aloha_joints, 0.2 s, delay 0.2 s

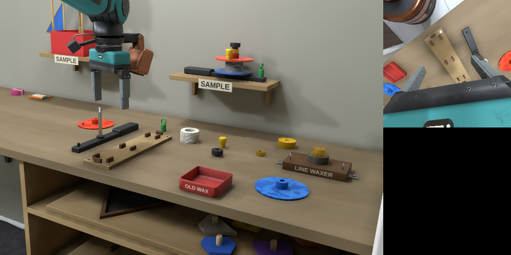R joints -35 -5 108 0 76 35, 508 307 149, 1 0 -100, 0 100 0, 110. Camera -42 -544 370, 67 69 -28, 72 -69 4
[-0.604, -0.086, 1.888, -0.007, 1.332, 0.610, 1.00]

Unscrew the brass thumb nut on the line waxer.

[-0.468, -0.189, 1.950, -0.120, 1.213, 0.600, 1.00]
